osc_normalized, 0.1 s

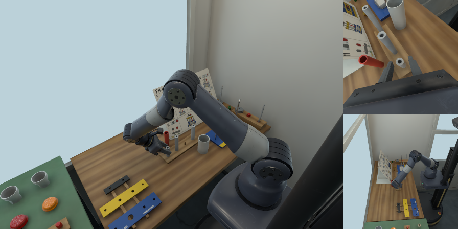R 473 115 66, -20 -63 -75, -95 31 0, 42. Base. Camera -45 483 778, 62 -49 -62, -64 -77 -3

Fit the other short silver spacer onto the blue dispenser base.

[0.001, -0.005, -0.002, 0.000, 0.000, 0.000, 0.23, 0.000, 0.000, 0.000]
